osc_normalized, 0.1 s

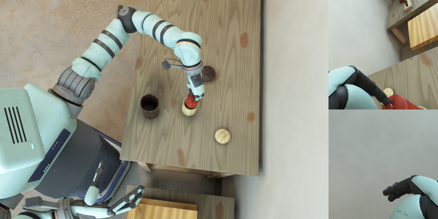R 409 62 1323, 6 100 -8, 100 -6 4, 81, tips 13 -10 103, 18 89 104, 3 90 105. L 442 416 1024, 1 -3 -100, -83 56 -3, 1, tips 13 -29 104, 13 -50 106, 5 -37 54. Camera 503 84 1893, -14 26 -95, 88 48 0

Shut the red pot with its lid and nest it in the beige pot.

[0.000, 0.000, 0.000, 0.000, 0.000, 0.000, -1.00, 0.000, 0.000, 0.000, 0.000, 0.000, 0.000, 0.000, 0.000, 0.000, -0.010, 0.006, -0.032, 0.000, 0.000, 0.000, 1.00, 0.000, 0.000, 0.000, 0.000, 0.000, 0.000, 0.000, 0.000, 0.000]
